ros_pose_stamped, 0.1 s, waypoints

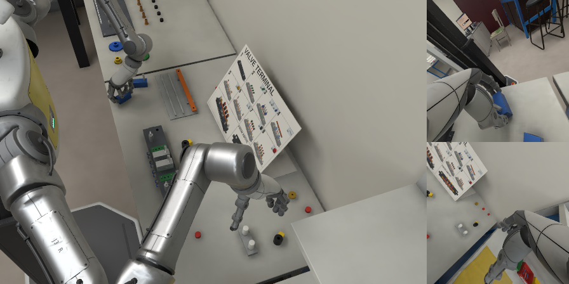R 538 -432 370, -17 -26 -95, 95 20 -23, 104, tips 9 -10 133, 25 112 135, 6 113 135, -11 113 131. L 336 370 30, 1 0 -100, 91 41 1, 53, tips 13 -16 134, 26 -86 136, 7 -86 135, -11 -44 67. Base. Camera 295 -797 1221, 21 56 -80, 95 -32 2
right_pose: {position: {x: 0.5384, y: -0.4322, z: 0.3697}, orientation: {x: 0.611, y: 0.776, z: -0.156, w: 0.011}}
right_gripper: {position: 0.1037}
right_thumb: {thumb_x: 0.0087, thumb_y: -0.0101, thumb_z: 0.1330}
right_index: {index_x: 0.0249, index_y: 0.1124, index_z: 0.1349}
right_middle: {middle_x: 0.0065, middle_y: 0.1128, middle_z: 0.1353}
right_ring: {ring_x: -0.0114, ring_y: 0.1132, ring_z: 0.1313}
left_pose: {position: {x: 0.3360, y: 0.3703, z: 0.0302}, orientation: {x: 0.542, y: 0.840, z: 0.002, w: 0.002}}
left_gripper: {position: 0.0532}
left_thumb: {thumb_x: 0.0129, thumb_y: -0.0163, thumb_z: 0.1342}
left_index: {index_x: 0.0255, index_y: -0.0857, index_z: 0.1355}
left_middle: {middle_x: 0.0068, middle_y: -0.0858, middle_z: 0.1352}
left_ring: {ring_x: -0.0110, ring_y: -0.0439, ring_z: 0.0673}
base: {forward: 0.0000, left: 0.0000, turn_left: 0.000}

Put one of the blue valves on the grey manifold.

right_pose: {position: {x: 0.5380, y: -0.4321, z: 0.3699}, orientation: {x: 0.611, y: 0.776, z: -0.156, w: 0.011}}
right_thumb: {thumb_x: 0.0088, thumb_y: -0.0099, thumb_z: 0.1331}
right_index: {index_x: 0.0249, index_y: 0.1122, index_z: 0.1349}
right_middle: {middle_x: 0.0065, middle_y: 0.1127, middle_z: 0.1354}
right_ring: {ring_x: -0.0114, ring_y: 0.1130, ring_z: 0.1314}
left_pose: {position: {x: 0.3360, y: 0.3703, z: 0.0342}, orientation: {x: 0.542, y: 0.840, z: 0.002, w: 0.002}}
left_gripper: {position: 0.0389}
left_thumb: {thumb_x: 0.0139, thumb_y: -0.0343, thumb_z: 0.1312}
left_index: {index_x: 0.0246, index_y: -0.0760, index_z: 0.1338}
left_middle: {middle_x: 0.0069, middle_y: -0.0760, middle_z: 0.1333}
left_ring: {ring_x: -0.0110, ring_y: -0.0439, ring_z: 0.0651}
base: {forward: -0.0002, left: 0.0000, turn_left: 0.000}
